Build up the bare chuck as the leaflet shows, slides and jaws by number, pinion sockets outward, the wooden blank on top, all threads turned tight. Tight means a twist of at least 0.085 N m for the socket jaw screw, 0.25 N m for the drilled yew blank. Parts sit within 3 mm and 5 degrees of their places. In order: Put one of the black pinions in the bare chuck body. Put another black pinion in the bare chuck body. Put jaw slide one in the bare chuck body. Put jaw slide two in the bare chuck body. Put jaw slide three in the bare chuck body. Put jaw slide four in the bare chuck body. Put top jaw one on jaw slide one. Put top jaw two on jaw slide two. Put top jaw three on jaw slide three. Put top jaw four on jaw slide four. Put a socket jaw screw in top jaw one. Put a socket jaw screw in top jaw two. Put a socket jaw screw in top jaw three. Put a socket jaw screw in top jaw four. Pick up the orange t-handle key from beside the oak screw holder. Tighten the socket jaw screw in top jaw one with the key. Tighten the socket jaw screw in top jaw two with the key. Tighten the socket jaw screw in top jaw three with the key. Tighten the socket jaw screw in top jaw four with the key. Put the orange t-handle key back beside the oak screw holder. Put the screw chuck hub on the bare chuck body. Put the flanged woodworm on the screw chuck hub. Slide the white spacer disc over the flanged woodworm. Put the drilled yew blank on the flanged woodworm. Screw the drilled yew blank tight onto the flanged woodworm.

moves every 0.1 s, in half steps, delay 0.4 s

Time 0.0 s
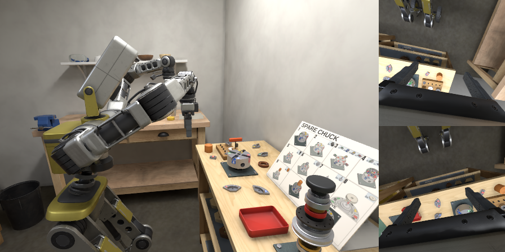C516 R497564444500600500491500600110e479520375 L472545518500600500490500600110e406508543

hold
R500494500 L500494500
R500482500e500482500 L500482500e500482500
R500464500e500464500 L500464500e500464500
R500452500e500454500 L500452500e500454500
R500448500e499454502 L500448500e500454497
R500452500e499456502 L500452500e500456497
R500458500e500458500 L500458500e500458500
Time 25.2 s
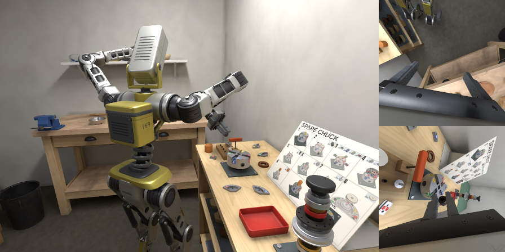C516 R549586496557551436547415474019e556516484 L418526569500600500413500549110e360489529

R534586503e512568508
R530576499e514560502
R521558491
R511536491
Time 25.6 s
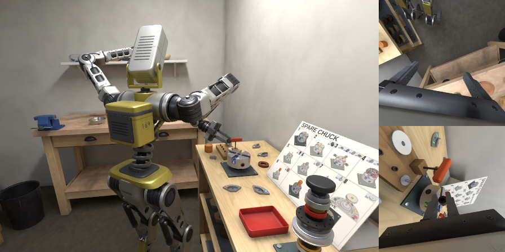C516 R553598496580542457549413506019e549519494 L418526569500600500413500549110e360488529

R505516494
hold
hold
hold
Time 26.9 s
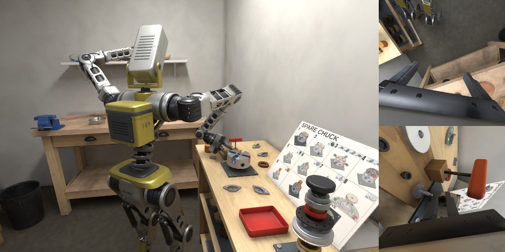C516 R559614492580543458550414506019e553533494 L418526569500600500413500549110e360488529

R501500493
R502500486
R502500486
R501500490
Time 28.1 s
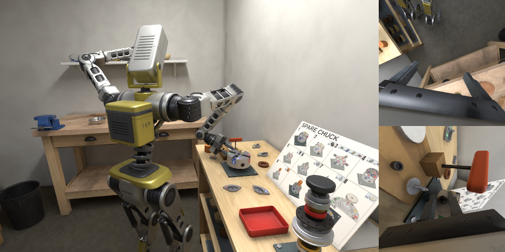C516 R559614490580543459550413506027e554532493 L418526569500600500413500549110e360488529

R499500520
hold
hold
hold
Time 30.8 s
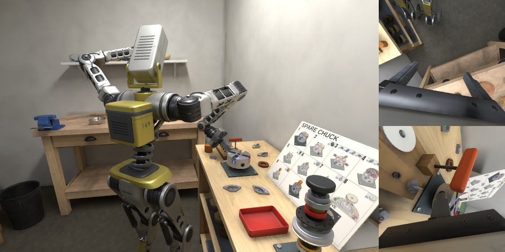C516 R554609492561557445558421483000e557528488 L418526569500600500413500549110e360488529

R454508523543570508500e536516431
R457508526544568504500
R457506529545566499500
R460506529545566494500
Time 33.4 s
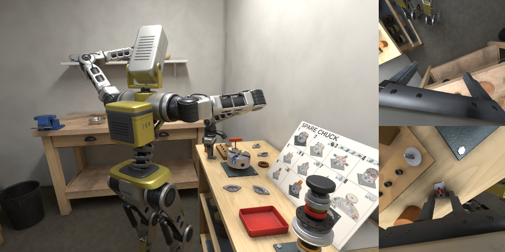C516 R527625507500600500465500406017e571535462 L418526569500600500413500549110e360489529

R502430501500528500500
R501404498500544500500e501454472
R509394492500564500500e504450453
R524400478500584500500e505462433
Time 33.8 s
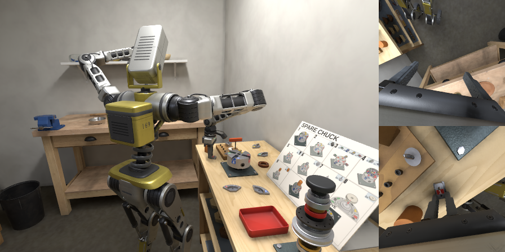C516 R527623507500600499463500407017e572534461 L418526569500600500413500549110e360489529

R538424462500598500500e506484416
R553450448500604500500e504504403
R565476437499608502500e500526389
R573490431500610500500e491542384
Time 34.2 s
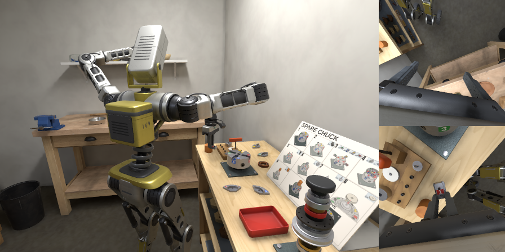C516 R528605507500600500437500423017e572526455 L418526569500600500413500549110e360489529

R576498430498610499500e484546383
R574500429498608499500
R575502428498608499500
R577500429498610499500
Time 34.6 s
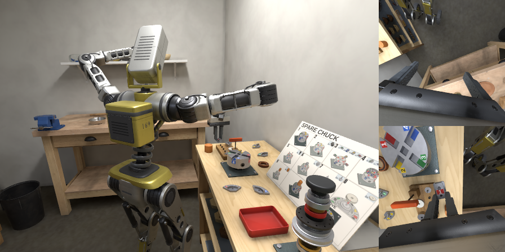C516 R541593495499600500400499497017e573529427 L418526569500600500413500549110e360489529

R577500429500610500500
R577502429498608499500e455552435
R576504430498608499500e458546448
R573508433498610499500e463538460
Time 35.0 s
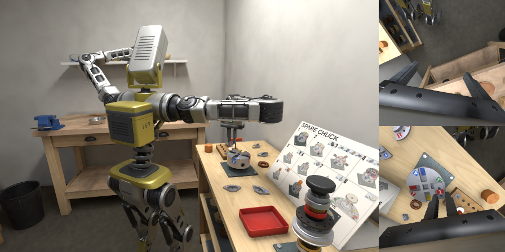C516 R557593479500600500428500569017e566541406 L418526569500600500413500549110e360489529

R561524441498606499500e469526471
R544546458498598499500e476518476
R522556477498574499500e486508488
R503550497498542499500e495504496
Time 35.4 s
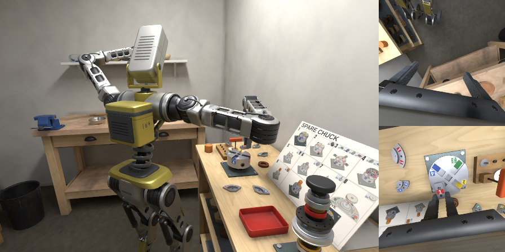C516 R571594467500600501489499599017e558549396 L418526569500600500413500549110e360488529

R493534505500518500500
R495514506
hold
hold
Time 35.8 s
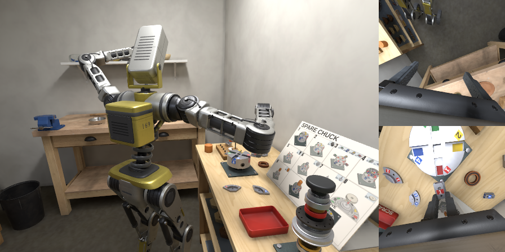C516 R580602457500600500555500583017e553553391 L418526569500600500413500549110e360489529

R500500500
R497500503
R492500506501500498500
R489500509
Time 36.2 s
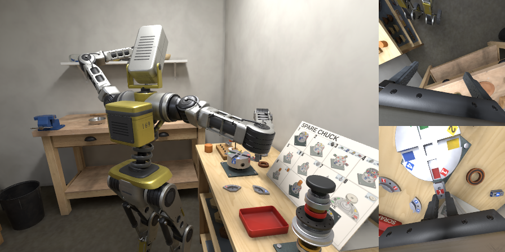C516 R579606458500600500562500579017e553553391 L418526569500600500413500549110e360489529

R489500509
R492500506
hold
hold
hold
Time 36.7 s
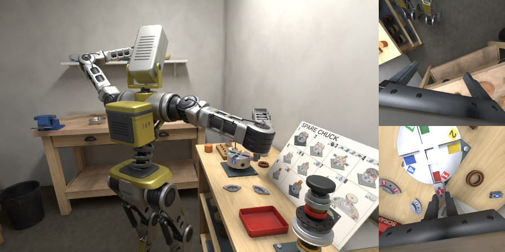C516 R577607460500600500562500579017e554553391 L418526569500600500413500549110e360489529

R492500506500502500500
R484500513
R483500514e509484505
R485500511500500500510e507484504
R492500506500500500508e506488505
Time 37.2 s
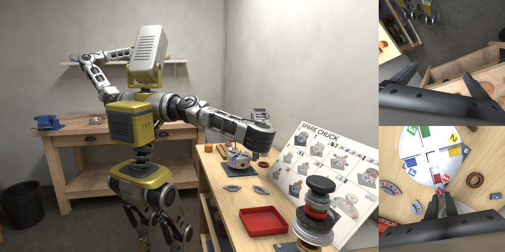C516 R576607460500600500562500578017e554553391 L418526569500600500413500549110e360489529

R497500503
hold
hold
R500492500
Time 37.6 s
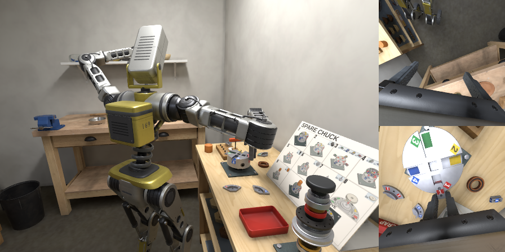C516 R573607462500600500563500578027e555551392 L418526569500600500413500549110e360489529

R499486502
R495488503
R492496506500498500475
R492500506
R492502506
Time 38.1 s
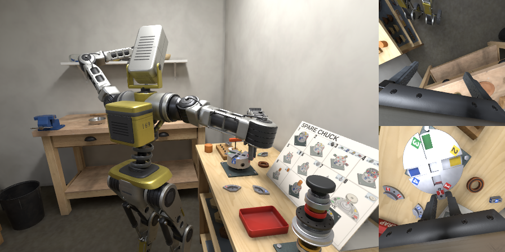C516 R573606463501600500563500578025e556550393 L418526569500600500413500549110e360489529

R487502510
R481500516
R480500517
R483500514
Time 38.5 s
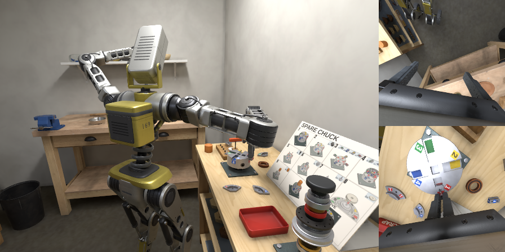C516 R572604464501600500562499579000e556549393 L418526569500600500413500549110e360489529

R489500506
hold
hold
hold
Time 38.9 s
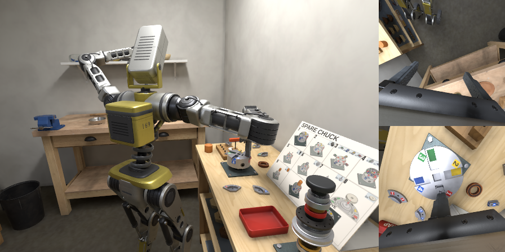C516 R569605466501600500562500579000e558548395 L418526569500600500413500549110e360489529

R499480502
R500456500
R500430500
R501414498e505506507
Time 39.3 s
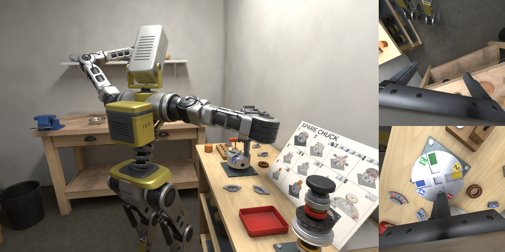C516 R568605467501600500562500578000e558548396 L418526569500600500413500549110e360489529

R502404501
R502402501
R500404500
R500408500
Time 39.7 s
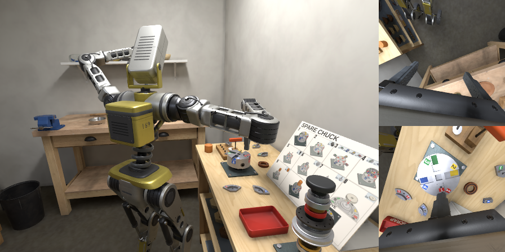C516 R568594467501600500562499579000e558547396 L418526569500600500413500549110e360489529

R500430500
R501452498
R501474498
R500488500
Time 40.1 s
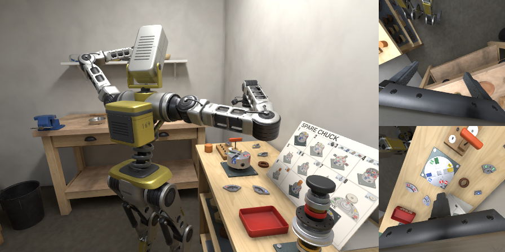C516 R568571467501600500562499579000e562544401 L418526569500600500413500549110e360488529

hold
hold
hold
B499500503
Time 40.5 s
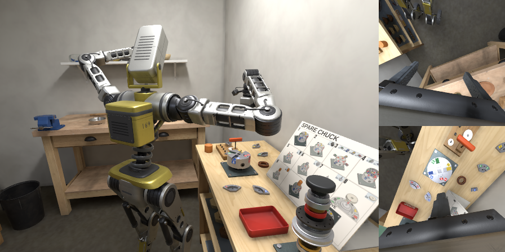C516 R568564467501600500562499579000e564542403 L418526569500600500413500549110e360488529

B496500511
B492500522
Re501496498 B487500534
R499500502 L497500497 B483499544
B480499554
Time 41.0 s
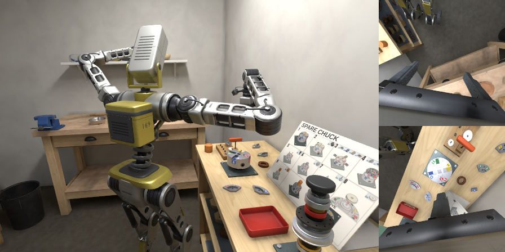C516 R568564468501600500561500579000e564542403 L417526569500600500413500549110e360488529

B477499562
B474498569
L497500500 B472498574
B471498578
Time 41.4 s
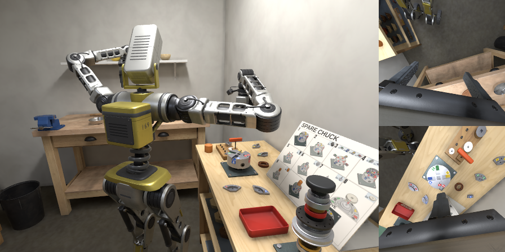C516 R562564477500600500551500586000e567541413 L400527557500600500407500537110e348489510

R500500500 B470498580
R499500502 L500500500 B470498581
B470498580
B471498577
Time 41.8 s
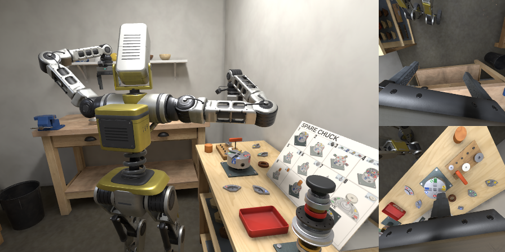C516 R551564491500600500531500595000e569541429 L375526535500600500401500516110e334489478

B473498573
B475498567
B478498560
B481499551
